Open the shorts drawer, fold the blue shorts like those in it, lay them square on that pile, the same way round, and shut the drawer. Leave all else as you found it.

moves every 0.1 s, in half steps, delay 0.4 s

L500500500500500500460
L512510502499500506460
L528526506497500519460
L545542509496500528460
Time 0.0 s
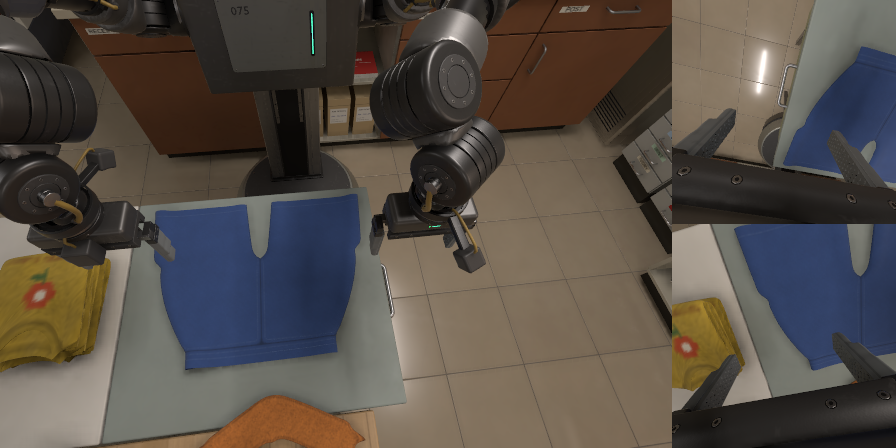C563 R423627298500600500599500511110e393552354 L533627305500600500401500489110e547555367

L550550509496500532464
L544552508496500532500
L535552507495500534500
L526552507496500532500
L523556508496500532500
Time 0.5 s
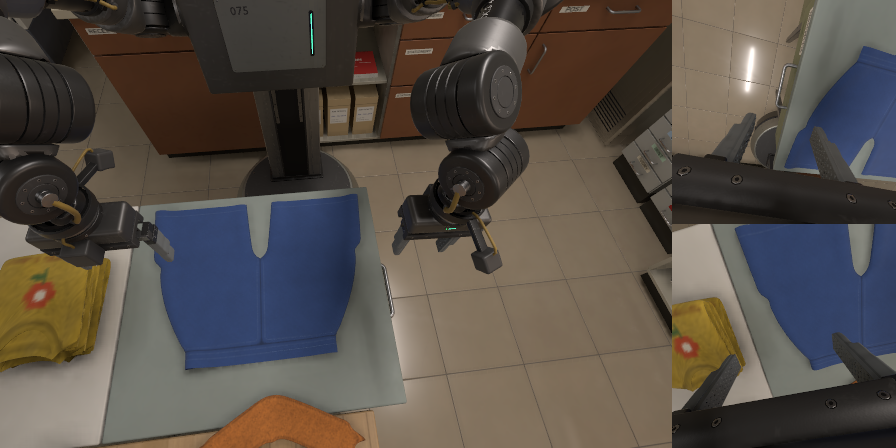C563 R423627298500600500599500511110e393552354 L539633306486599498402486489051e565560369

L517558507496500532500
L514560508495500534500
L510562507496500532500e563568523
L508566507496500532500
L506568506496500532500
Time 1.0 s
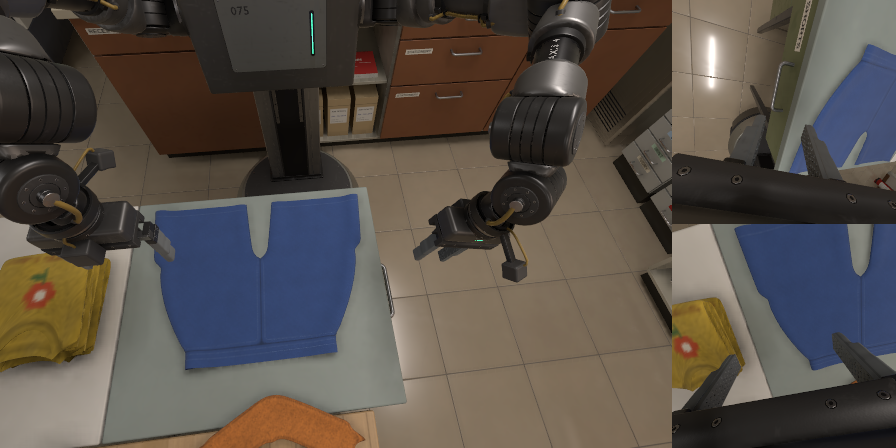C563 R423627298500600500599500511110e393552354 L546646307461592495409461490044e587574374

L504572505495500534500
L504572505496500532500
L502574505496500532500
L500558504497498526500
L498532504
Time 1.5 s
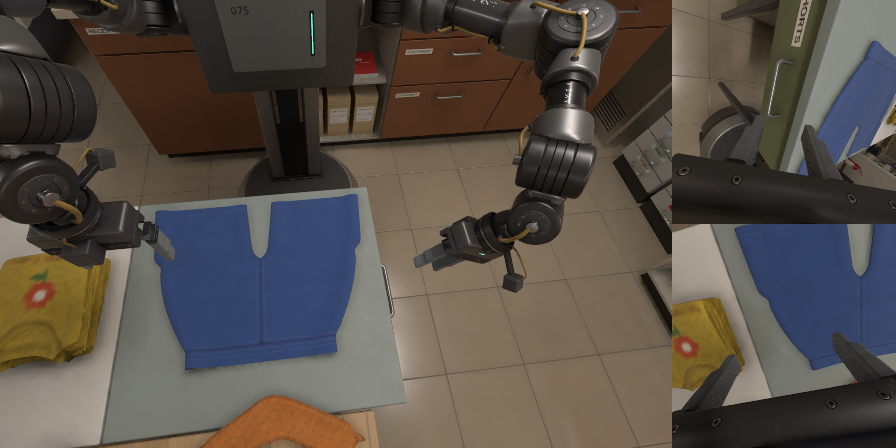C563 R423627298500600500599500511110e393552354 L547660309440580493420440491044e597588377

hold
hold
hold
hold
L498502499500500500486
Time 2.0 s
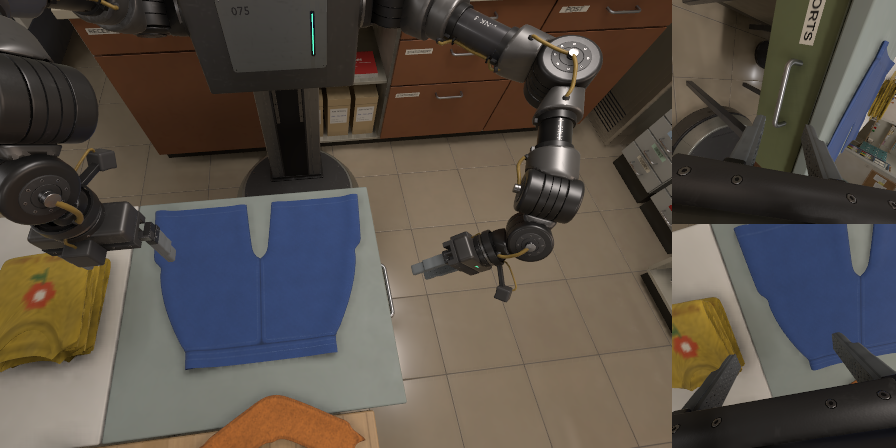C563 R423627298500600500599500511110e393552354 L548673310426567491434426492044e603605380

L488514498
L475530496
L464540494500502500500
L465544493
L465542493
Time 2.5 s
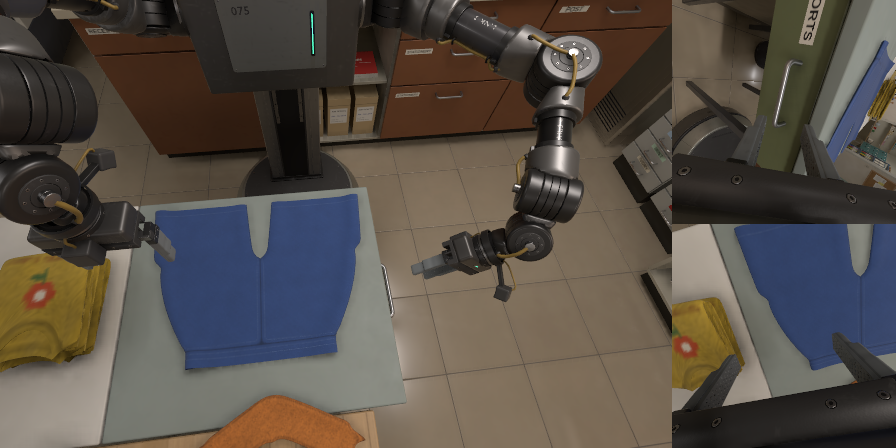C563 R423627298500600500599500511110e393552354 L547673309426567491434426492030e603605380

L466542495
L468536496e484518487
L471528495
L475524496
L474524497
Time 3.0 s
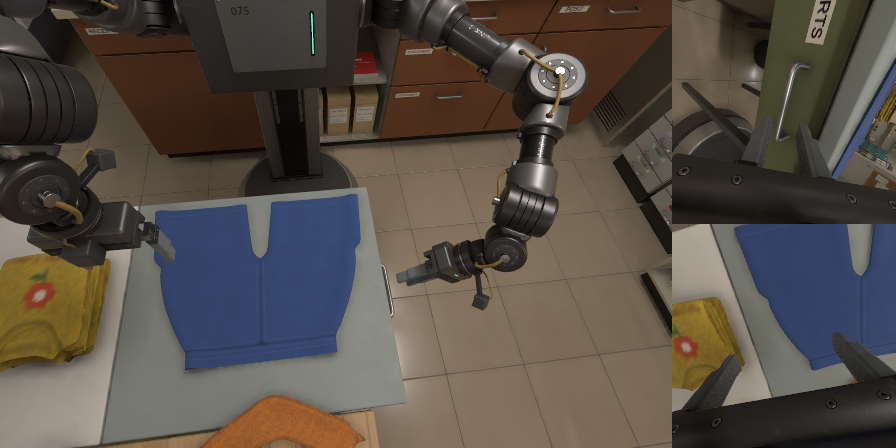C563 R423627298500600500599500511110e393552354 L540682308426567492434426493030e600610376

L472522496
L474522497
L485516499
L493506501
hold
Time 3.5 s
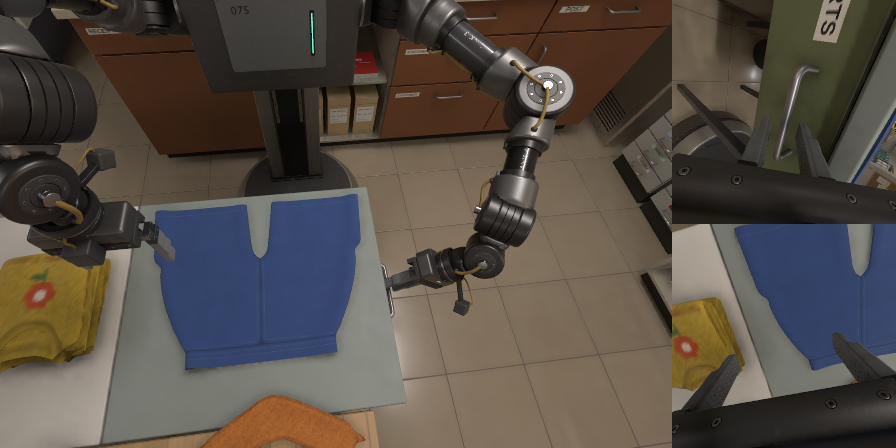C563 R423627298500600500599500511110e393552354 L532689307426567492434426493030e596615373

hold
hold
L500500500500500500470
hold
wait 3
L500500500
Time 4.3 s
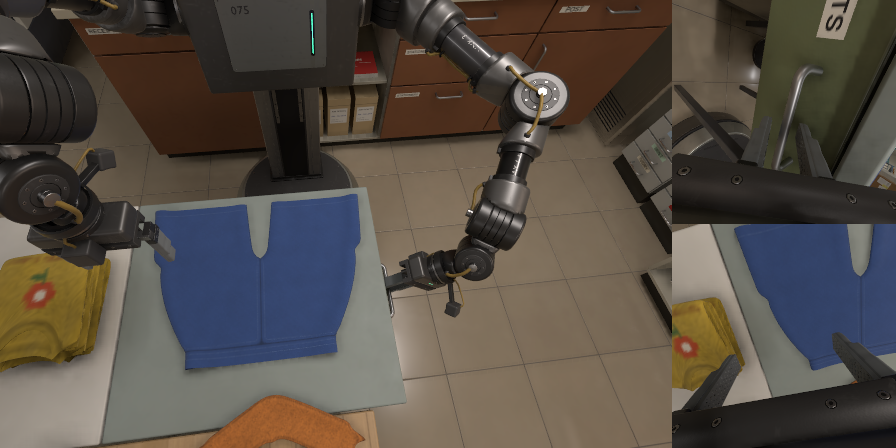C563 R423627298500600500599500511110e393552354 L530691307426567492434426493030e595617372

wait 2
L503500499
L506500501
L515500501
L524500502
L532500504
L538500505
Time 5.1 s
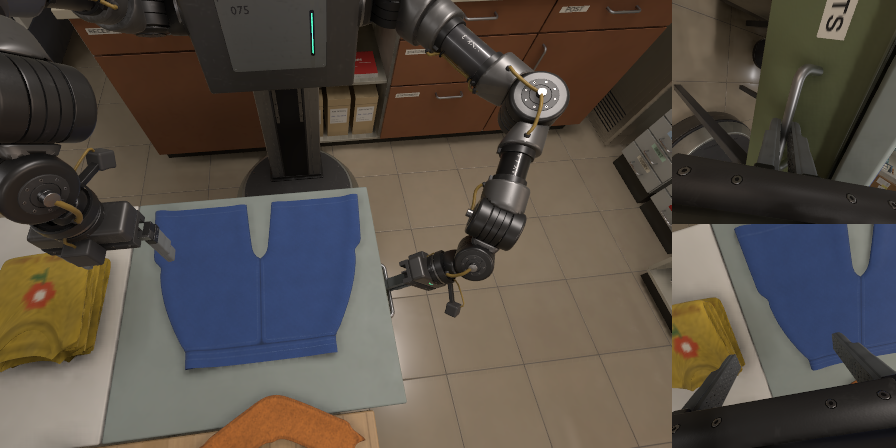C563 R423627298500600500599500511110e393552354 L530691307426567492434426492010e595617372

L546500504
L552500505
L556500505498500499500
L558500506
L558500506
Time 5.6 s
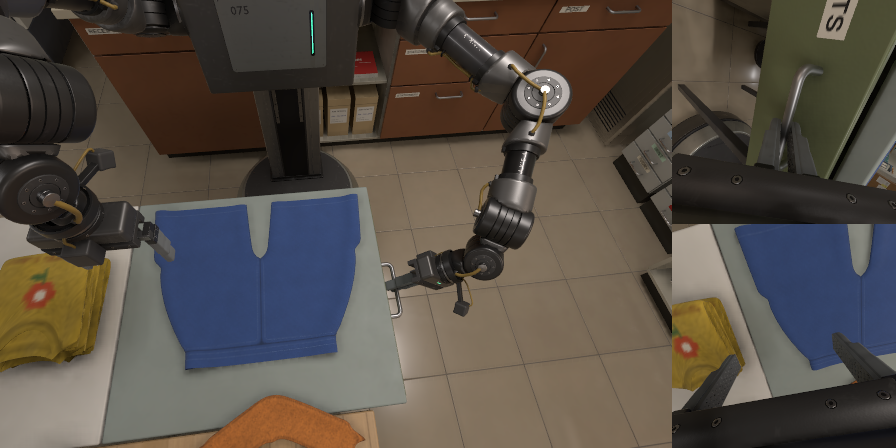C563 R423627298500600500599500511110e393552354 L536691308426567492434425492010e597616374

L558500506
L556500505
L556500505
L556500505
L556500505
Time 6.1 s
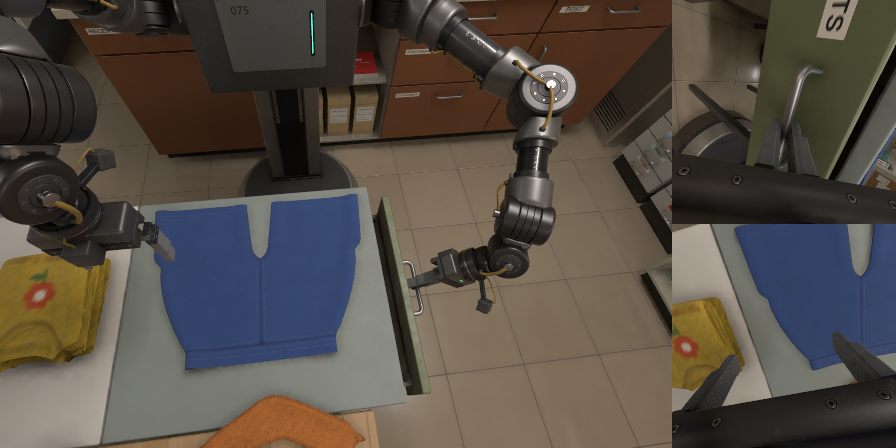C563 R423627298500600500599500511110e393552354 L548691309426567492434425492010e599616376

L556500505
L556500505
L556500505
L553500506
L552500505
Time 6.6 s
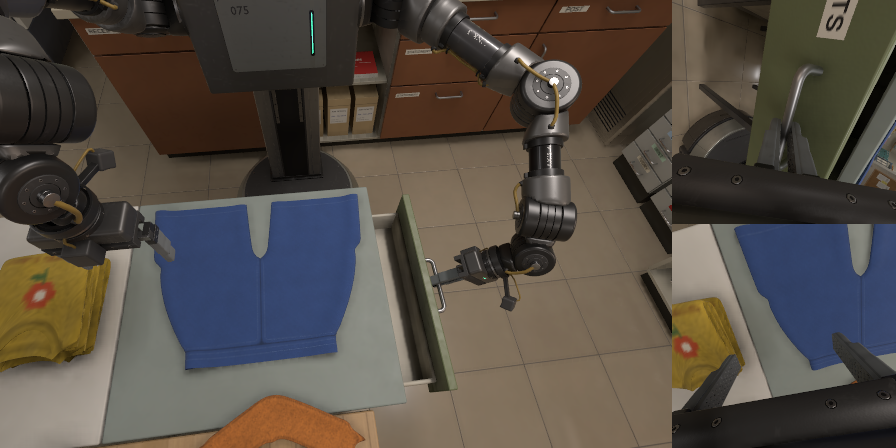C563 R423627298500600500599500511110e393552354 L560691310426567492434425492010e601615378

L547500505
L541500504
L535500503
L528500504
L521500502
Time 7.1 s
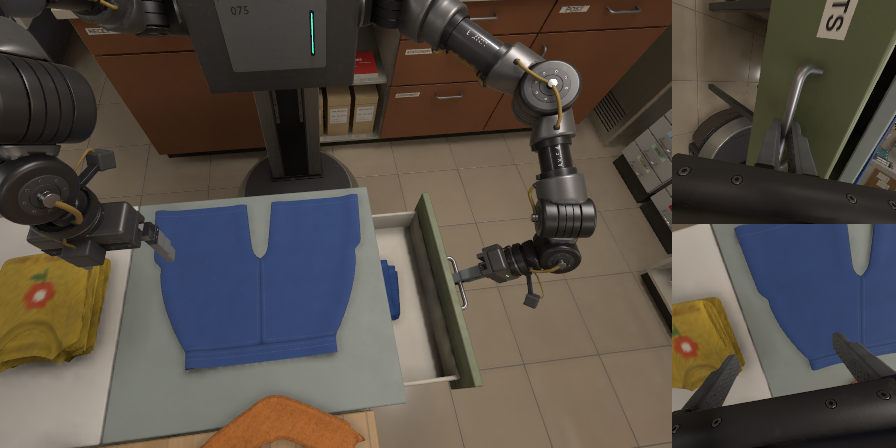C563 R423627298500600500599500511110e393552354 L573691312426567492434425492010e601614378

L513500500
hold
hold
L503500499
hold
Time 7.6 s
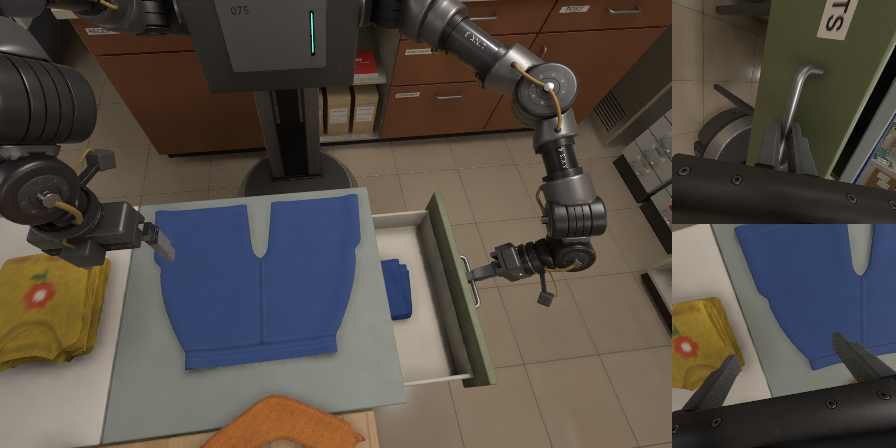C563 R423627298500600500599500511110e393552354 L579691313426567492434425492010e600615377

hold
L507500499496498498500
L512500499496498495500
L518500501
L518500501496498495500
L518500501495496497500
L515500501494496494500
L517500502
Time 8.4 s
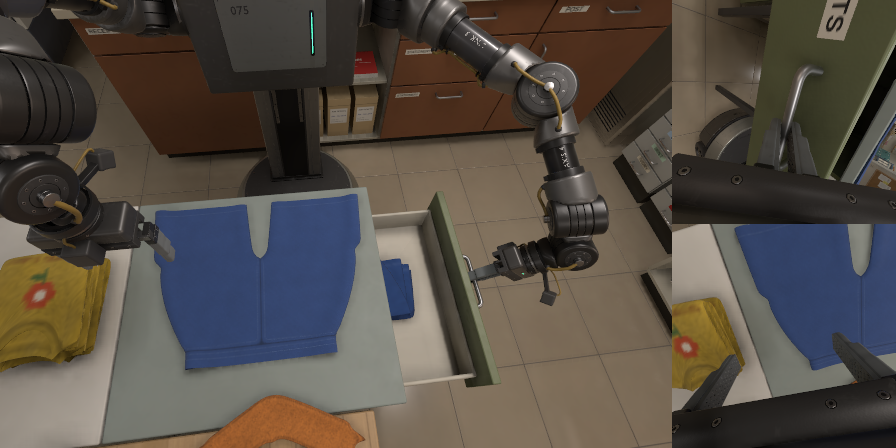C563 R423627298500600500599500511110e393552354 L581691313427568491433426492010e601615378

L517500502496498495500
L517500502
L515500501496498495500
L515500501496498495500
L518500501496498495500
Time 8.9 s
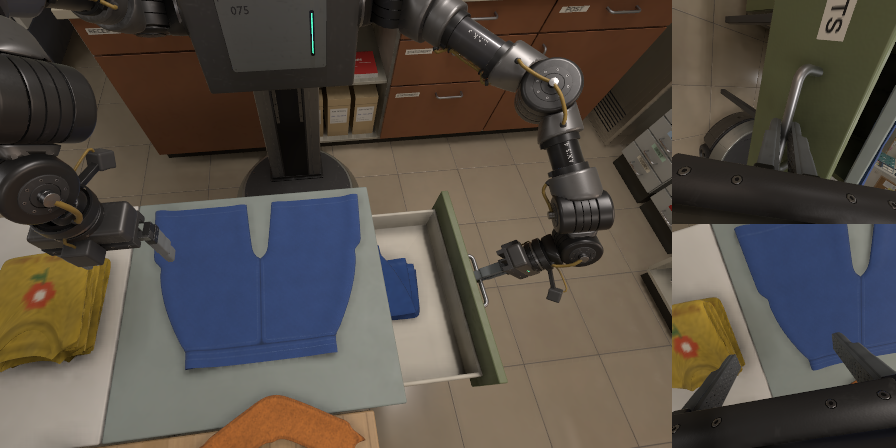C563 R423627298500600500599500511110e393552354 L584691313429569489431428492010e602614379

L518500501496498495500
L518500501496498495500
L517500502496498495500
L517500502495498497500
L517500502495498497500
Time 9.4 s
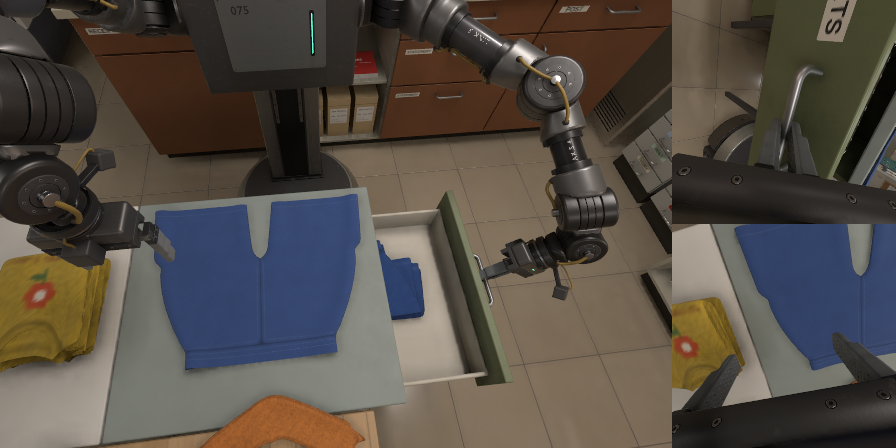C563 R423627298500600500599500511110e393552354 L587691313431571487430429492010e603613380

L515500501496498495500
L515500501496498495500
L517500502496498495500
L518500501496498495500
L518500501496498495500
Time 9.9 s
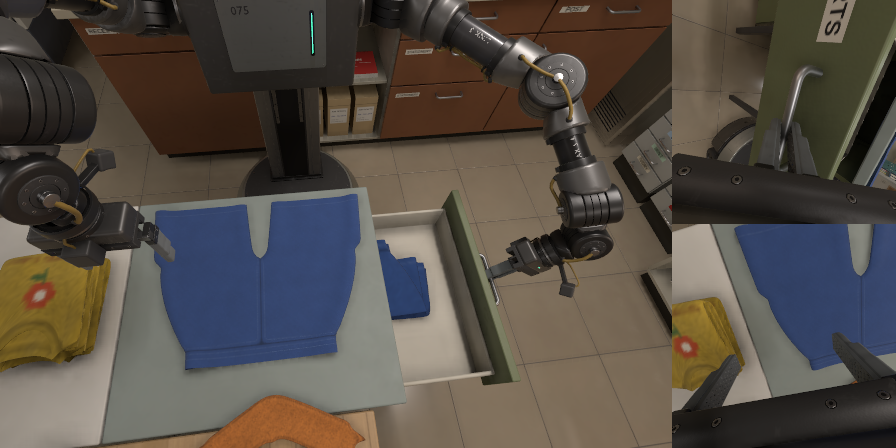C563 R423627298500600500599500511110e393552354 L590691314432572485428431492010e604613381

L518500501496498495500
L518500501493498496500
L517500502493498496500
L517500502496498495500
L517500502496498495500
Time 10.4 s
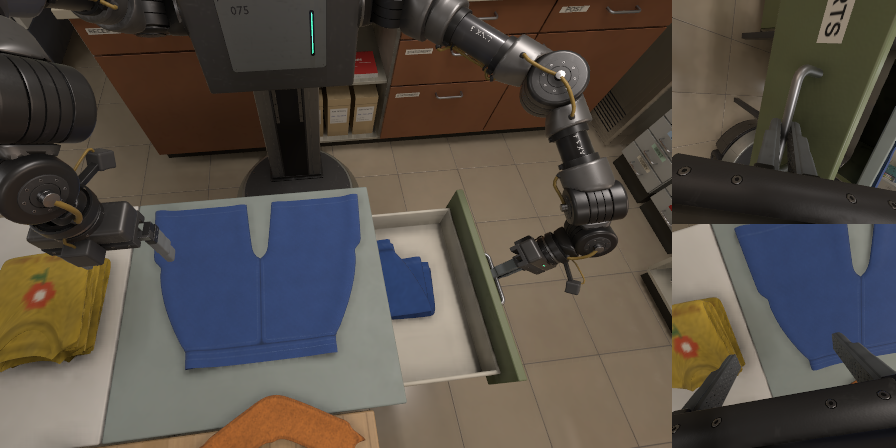C563 R423627298500600500599500511110e393552354 L594691314435574483427433491010e605612382

L517500502496498495500
L517500502496498495500
L517500502496498495500
L518500501496498495500
L517500502496498495500
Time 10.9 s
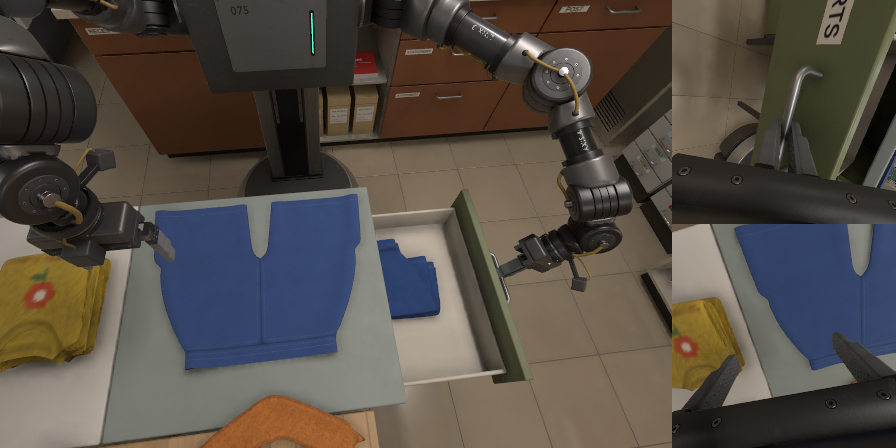C563 R423627298500600500599500511110e393552354 L597691314437575480425434491010e607612384

L517500502496498495500
L517500502
L517500502495498497500
L517500502495498497500
L517500502494498494500
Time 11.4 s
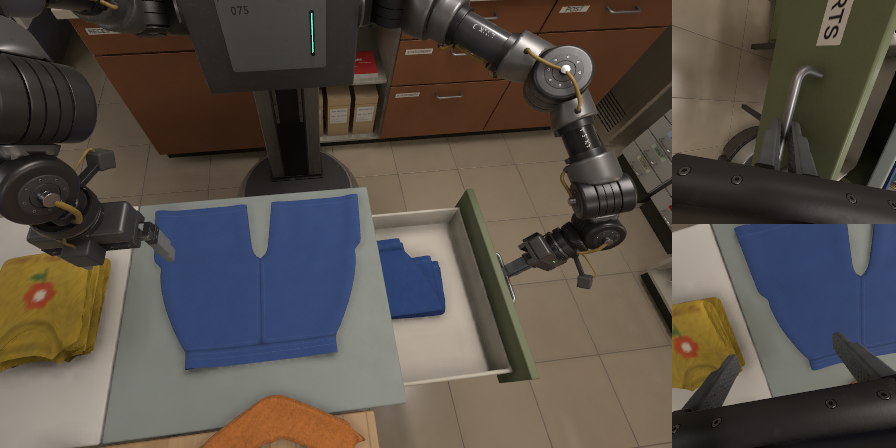C563 R423627298500600500599500511110e393552354 L600692314439576478424436491010e607612385

L517500502
L517500502496498495500
L517500502496498495500
L517500502496498495500
L517500502496498495500
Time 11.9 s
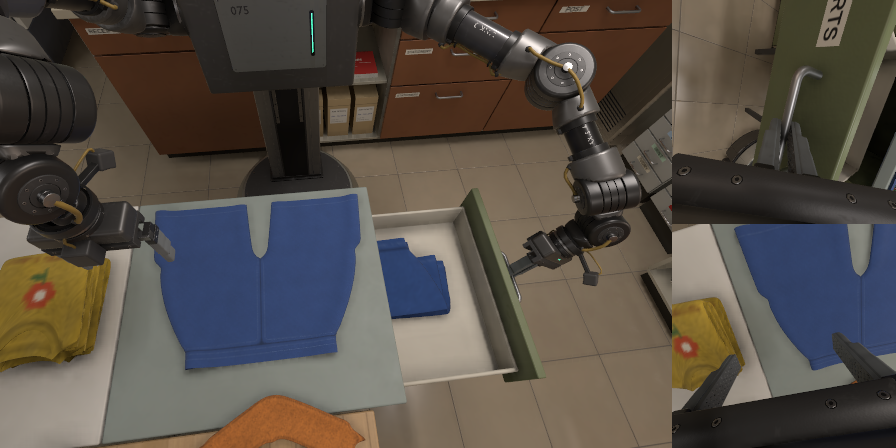C563 R423627298500600500599500511110e393552354 L604692315441577476422438491010e609612387

L517500502
L517500502496498495500
L517500502
L517500502494498494500
L515500501
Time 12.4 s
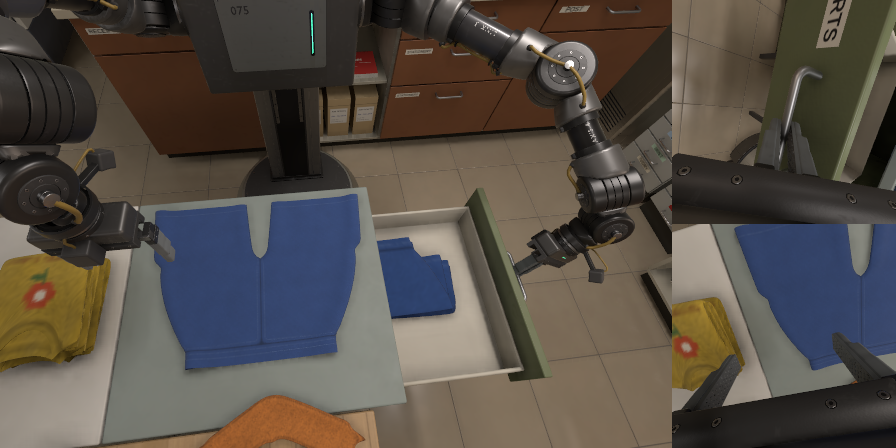C563 R423627298500600500599500511110e393552354 L607692315443578474421440490010e609611387

L517500502
L517500502496500495500
L517500502496498495500
L517502502494498494500
L517500502
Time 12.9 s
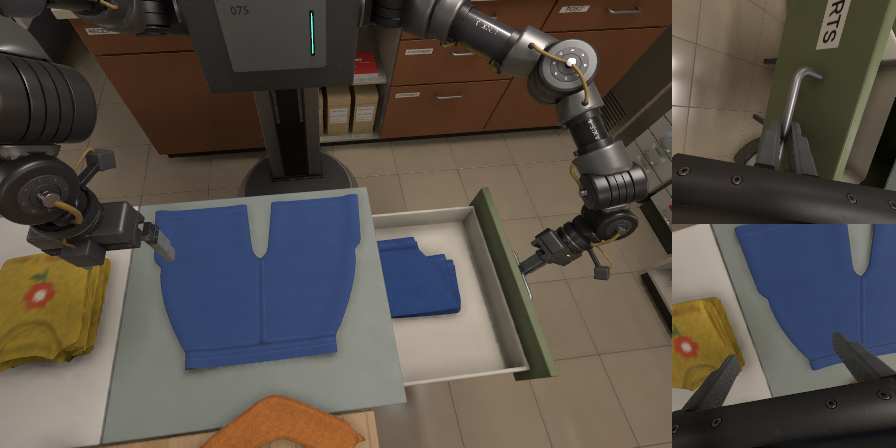C563 R423627298500600500599500511110e393552354 L610692315446579472420441490010e610611389

L517500502496500495500
L517500502496500495500
L517500502494498494500
L517500502
L517500502496498495500
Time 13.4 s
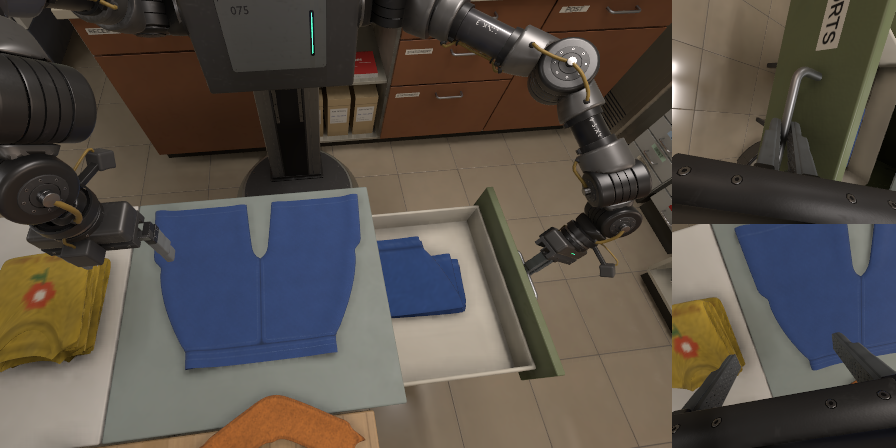C563 R423627298500600500599500511110e393552354 L614692316448580470418443490010e611611390

L517500502496500495500
L521500502
L500500500500500500500
L500500500498500499500
hold
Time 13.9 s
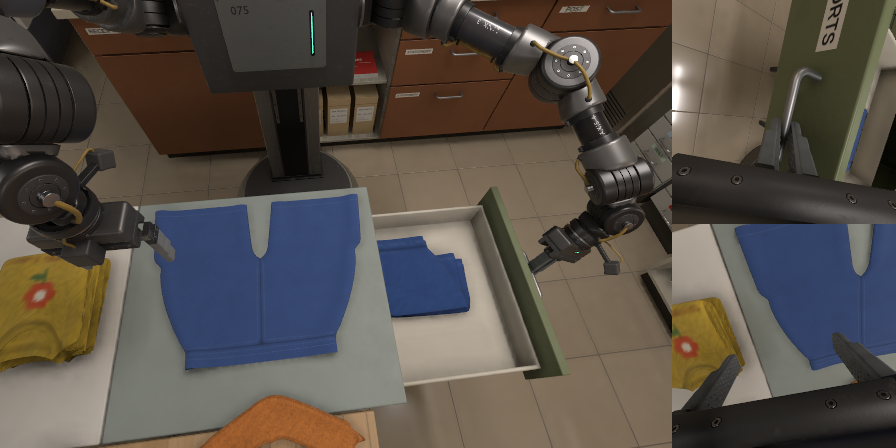C563 R423627298500600500599500511110e393552354 L616692316450580468417445490010e612611391

hold
hold
hold
L502500501496500498520
hold
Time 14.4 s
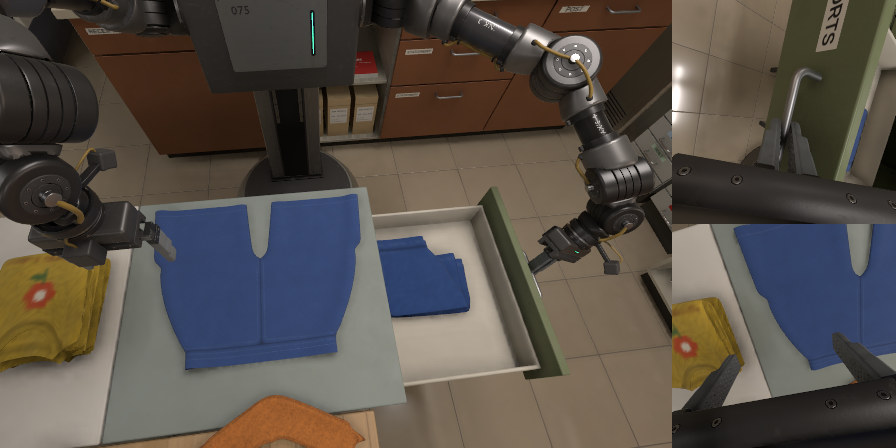C563 R424627298500600500599500511110e393552354 L616692316450580467417445490010e612611391

L502500501496500498500
hold
R497500501 L496500498
hold
L498500499
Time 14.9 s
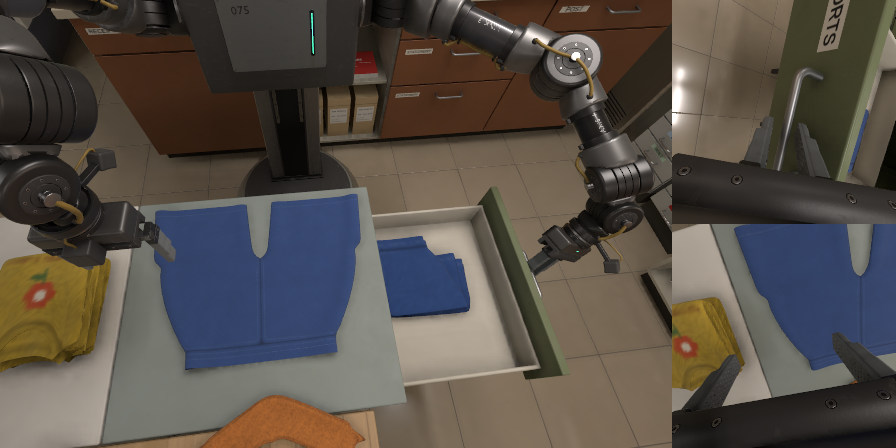C563 R423627298500600500599500511110e393552354 L616692316451580466417445490030e613611392

R503500499 L502498501
hold
hold
L518472512502500501500
L535442523503500499500
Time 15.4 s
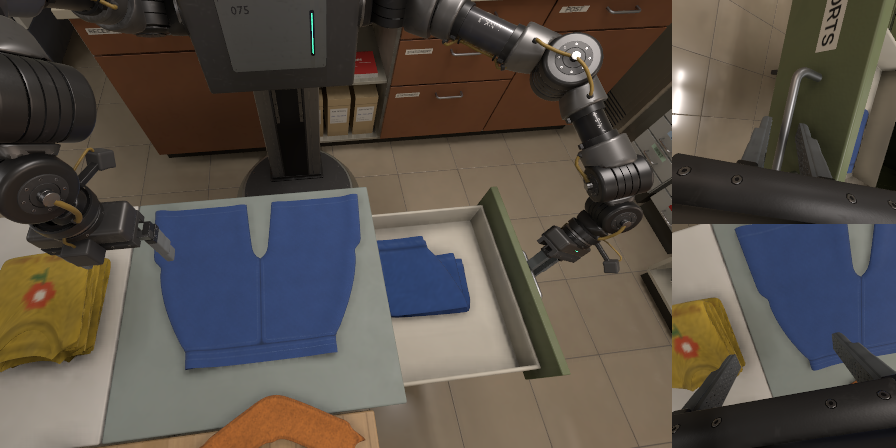C563 R423627298500600500599500511110e392552354 L616692316451580466417446491030e613611392

L532416533506500494500
L509410534508502486500
L485404535509504480500e520430543
R497500501 L472404535509504475500
L464412537510504473500
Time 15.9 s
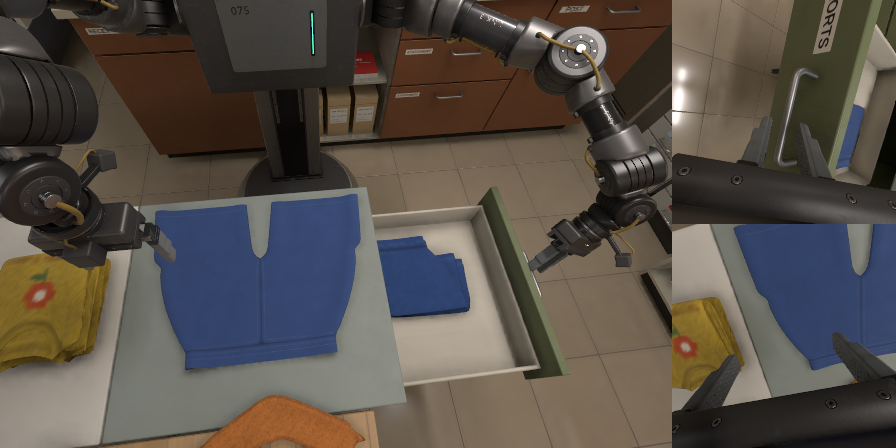C563 R424627298500600500599500511110e393552353 L621683319452581467416447490030e614605394

L458424536511504472500
L452444533512504474500
L446460528514504478500
L438474526516504479500e487458495
L428478525517504482500
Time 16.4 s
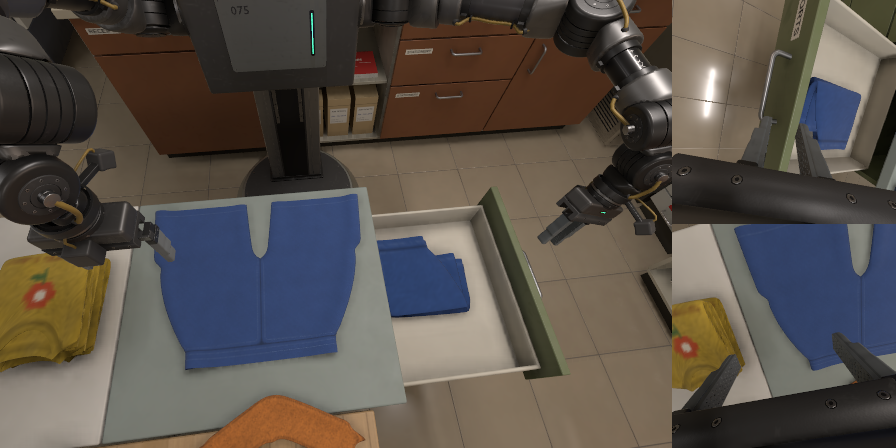C563 R423627298500600500599500511110e393552354 L616664326466590473408462489030e618593403

L419480524517502482500
L410480524517502482500
L403484520517502482500e464462458
L395488518516502483500e450446450
L387492516516502483500e437444439
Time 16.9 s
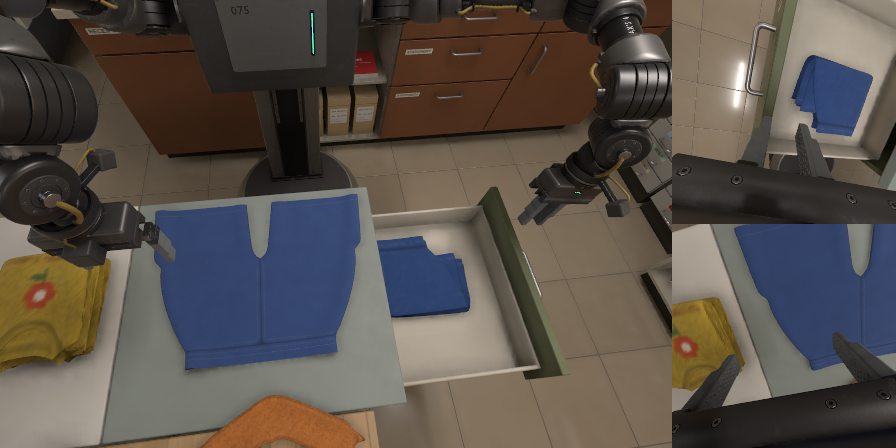C563 R423627298500600500599500511110e393552354 L600655333484598485402482488030e616581405

L389494515516502483500e433454434
L422496510510502490500e451474451
hold
L495500502502500501500
hold
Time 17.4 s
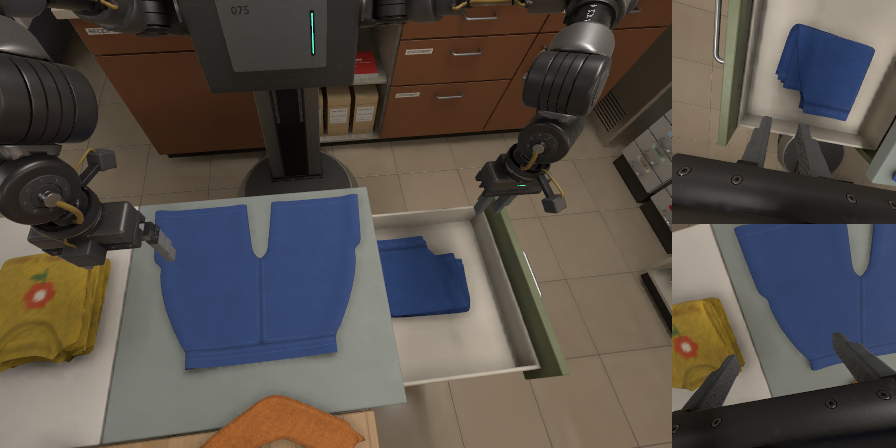C563 R423627298500600500599500511110e393552354 L578653337497600496401496488030e607573396

hold
R498496499 L498496499
R498490499e502490501 L498490499e500492500
R500476500e500478500 L500478500e500478500
R501464503e500464500 L502464501e500464500
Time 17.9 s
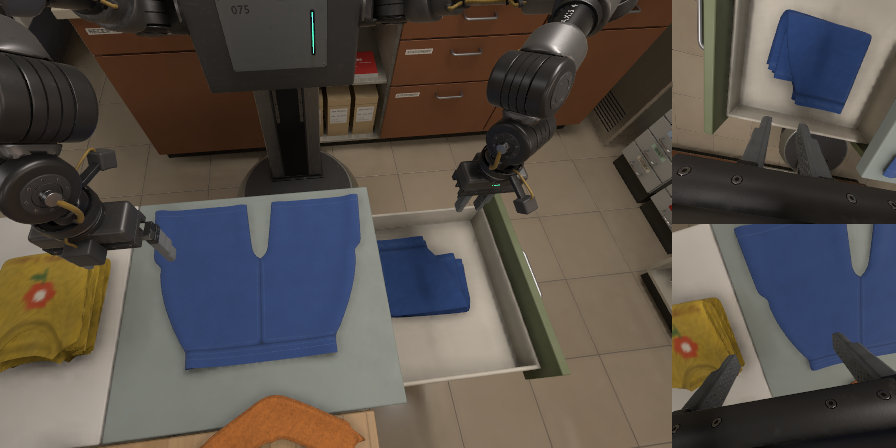C563 R424627298500600500599500511110e392552353 L571653338500600500401500489030e601569390

R499452502e502454501 L502452501e499454502
R499442502e505448503 L500442500e499448502
R500440500e504448502 L500440500e499448502
R500446500e502450501 L500446500e500450500
R500454500e500452500 L500452500e500452500
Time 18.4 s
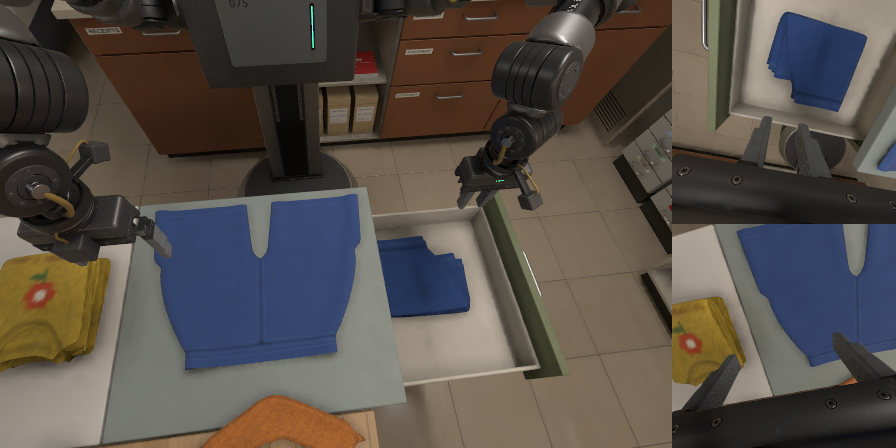C563 R423621298500600500599500511110e393546354 L571647338500600500401500489030e601564390

R500454500e500452500 L500454500e500452500
R500450500e500452500 L500450500e500452500
R499452502e498454499 L499454502e500454500
R499452502e500454500 L499452502e500454500
R500456500e500454500 L500456500e500454500
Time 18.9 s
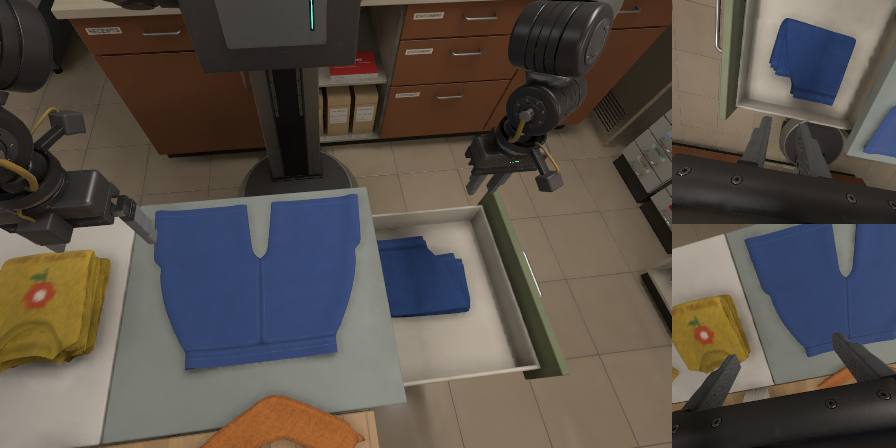C563 R423610298500600500599500511110e393537354 L571635338500600500401500489030e601554390

R500454500e500452500 L500454500e500454500
R500454500e500452500 L500454500e500454500
R500454500e500454500 L500454500e500454500
R500454500e500454500 L500454500e500454500
R500454500e498454499 L500454500e500454500
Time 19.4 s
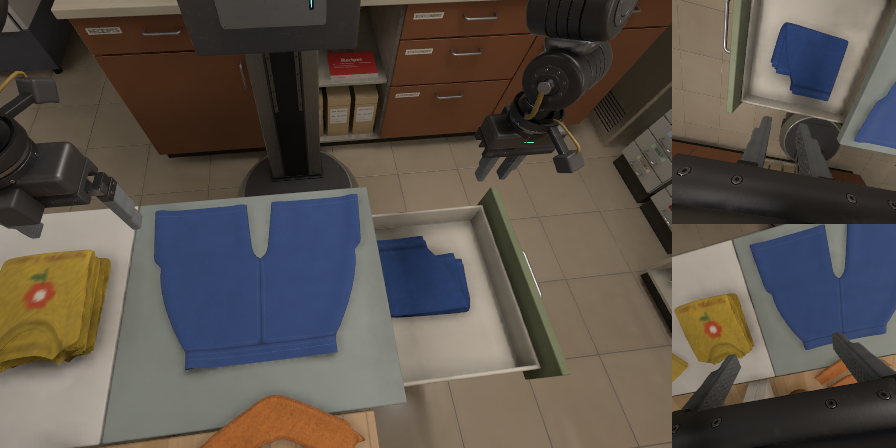C563 R423597298500600500599500511110e393523354 L571623338500600500401500489030e601541390

R500452500e498452499 L500452500e500452500
R500452500e498452499 L500452500e500450500
R499456502e496454498 L500456500e501452498
R499466502e495460497 L499466502e501460498
R500480500e496474498 L499480502e501476498
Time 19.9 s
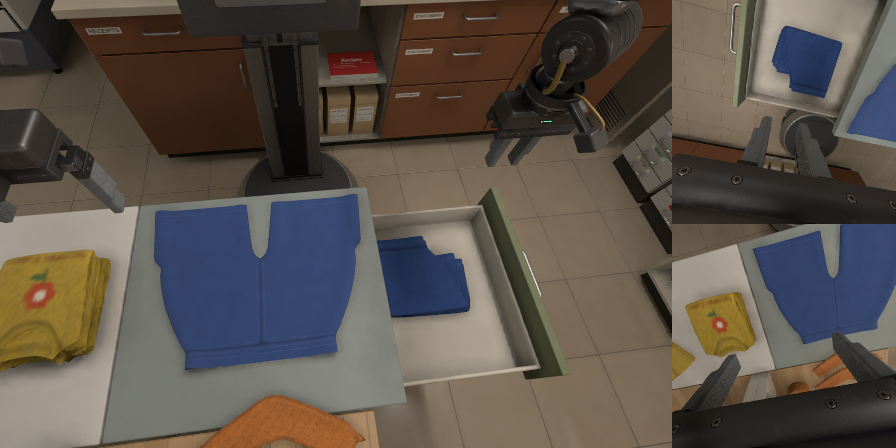C563 R423588298500600500599500511110e393515354 L571613338500600500401500489030e601532390

hold
hold
hold
hold
R499498502
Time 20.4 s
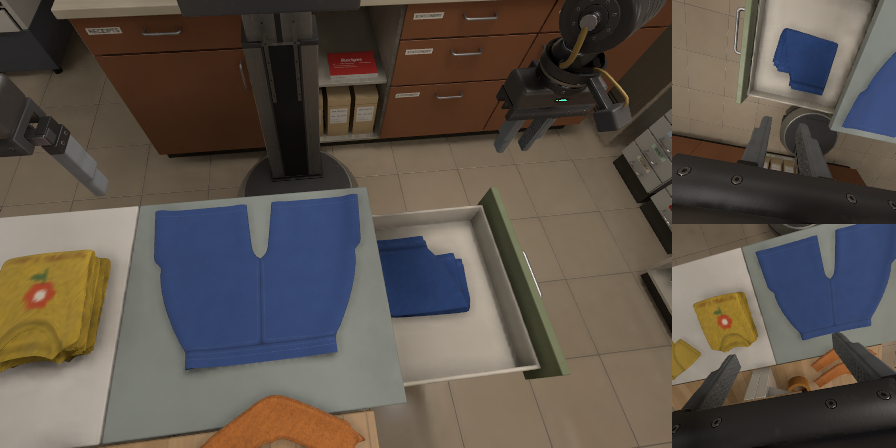C563 R423580298500600500599500511110e393505353 L571605338500600500401500489030e601522390

hold
B508500500
B522500500
B538500500
B547500500
B549500500
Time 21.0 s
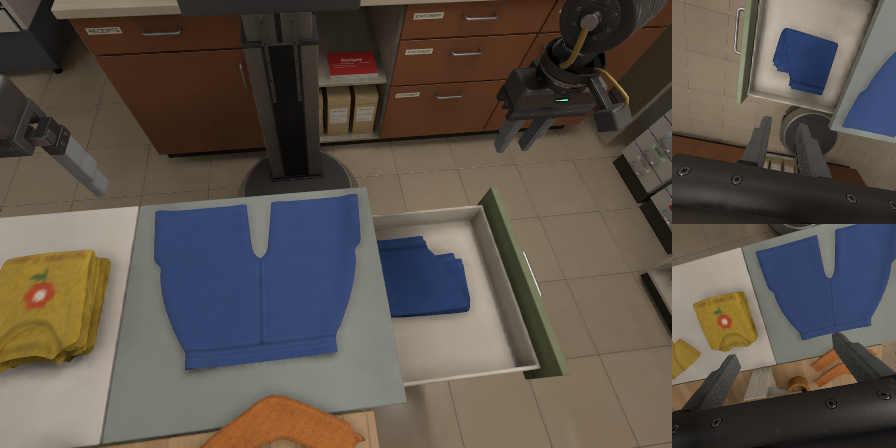C563 R423580298500600500599500511110e393505353 L571605338500600500401500489030e601522389

B541500500
B528500499
B511500497
B501500488
B499500473
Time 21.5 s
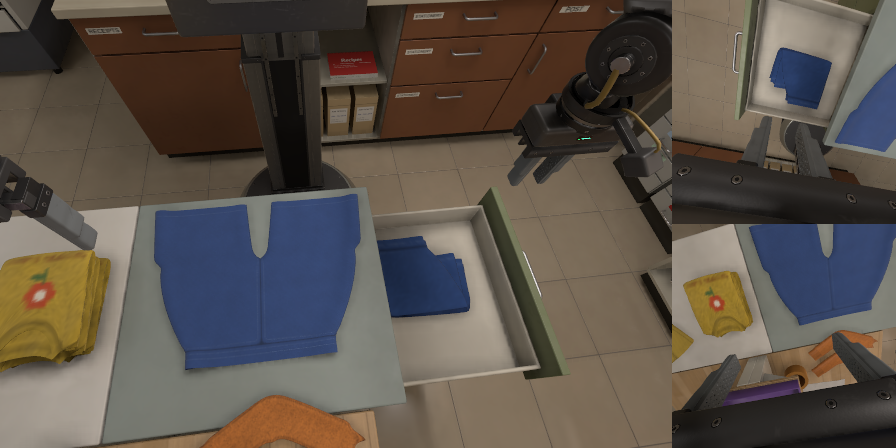C563 R426581277500600501599500511110e395505332 L574606317500600501401500489030e604522368

R493494517 L493492512 B499500455
R491504495 B499500442
L494508481 B500500431
R494508485 L497506485 B501500426
L496500498 B501500426
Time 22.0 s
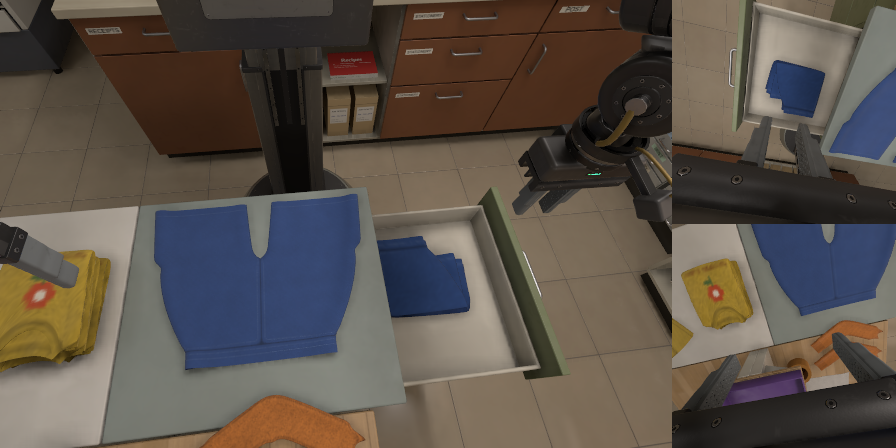C563 R419578278500600499600500506110e389504335 L569605310500600499400500494030e600522357

R500492513 B500500430
B499500437
L504498502 B499500448
B500500464
R504502493 L505504496 B501500481
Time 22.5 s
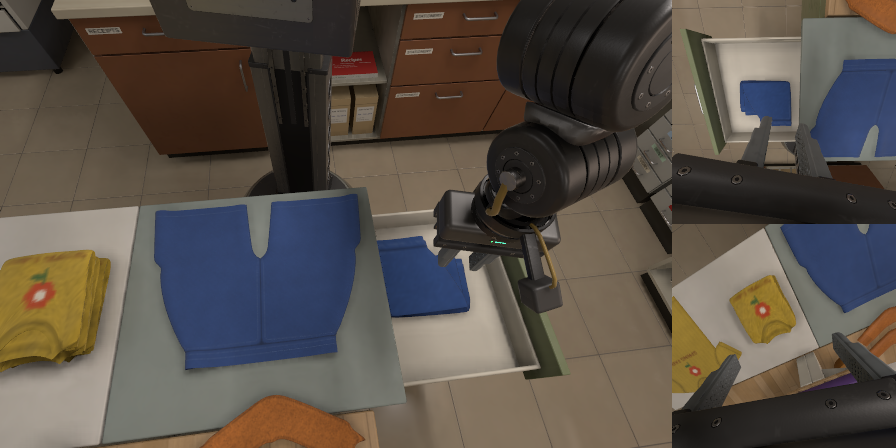C563 R382580292500600501598500482110e367505358 L535606287500600501402500518030e576522326

R507498495 L507502499
hold
hold
R501500503 L501498503
hold
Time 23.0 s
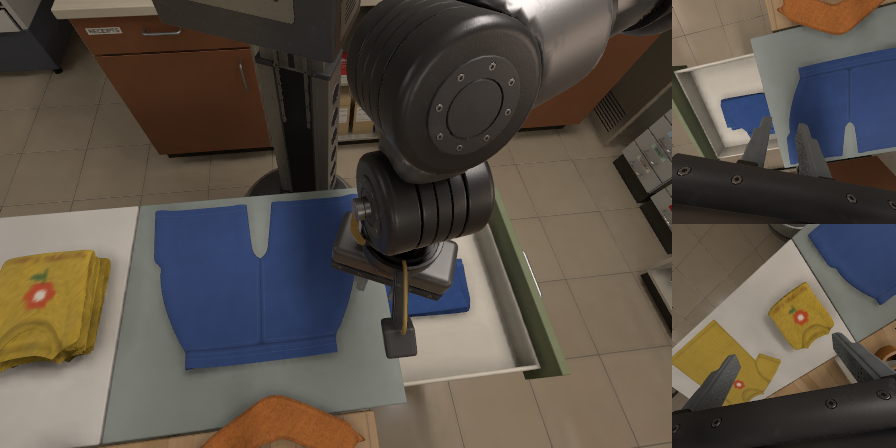C563 R363580307500600500595500468110e359505370 L514605280500600500405500532030e564522314

L498500499
hold
hold
hold
hold
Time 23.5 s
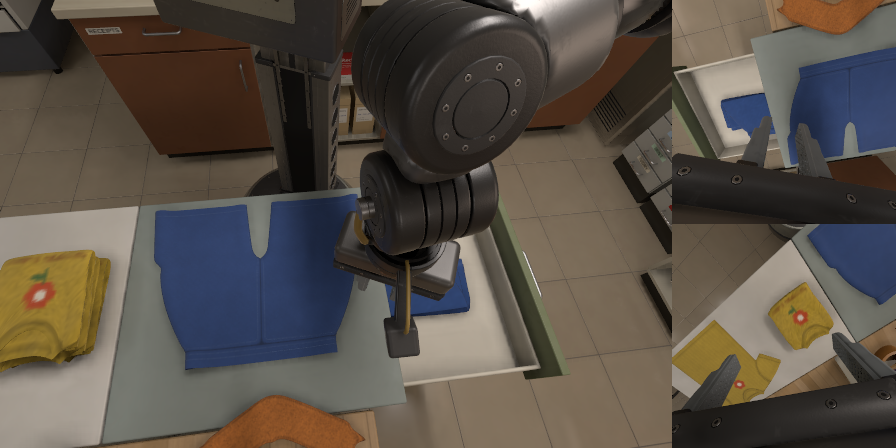C563 R364580306500600500595500468110e360505370 L515605280500600500405500532030e564522315

hold
R505506503500484500460 L489502499500512500515
R512512507500468500460 L481504497500524500500
R519516510500458500460 L474506497500532500500
R520518513500456500460 L471506495500534500500
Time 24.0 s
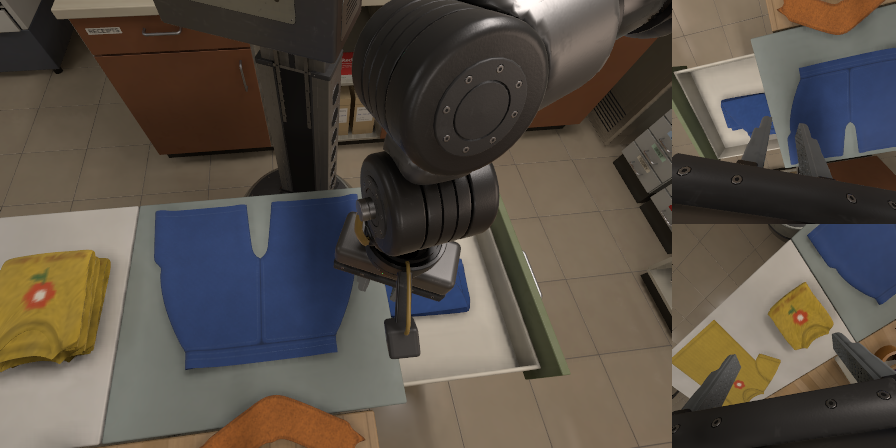C563 R365580306500600500595500469110e360505370 L516605280500600500405500532030e564522315

R520520513500456500462 L468508496500534500500
R521520511500456500500 L467508494500534500500
R523522512500456500500 L466510495500532500500
R526524514500456500500e497496505 L466510495500532500500
R525526516500458500500e494502503 L464512494500532500500
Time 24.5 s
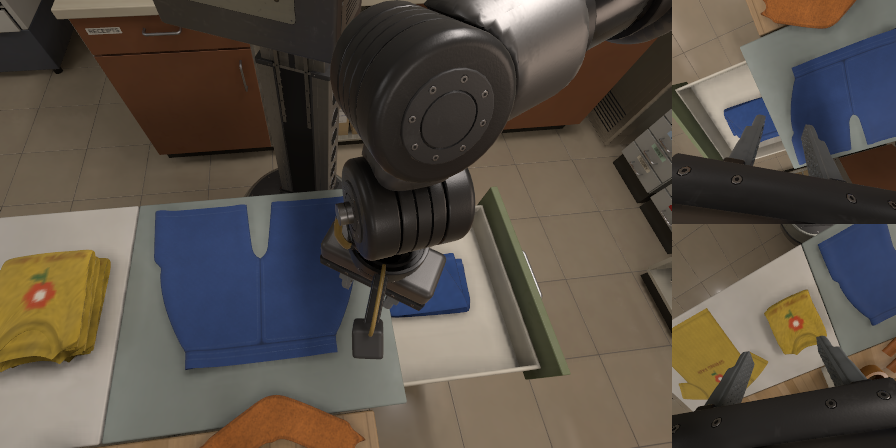C563 R367582308500600500600500491070e359505370 L511606280500600500412500548045e561522313

R527526517501456498500e488512498 L463512493500534500500
R528528515501456498500 L460514494500534500500
R526530514500456500500 L458514493499532502500
R527534517500456500500 L458516493499532502500
R529532518500456500500 L461516493499532502500e459500492
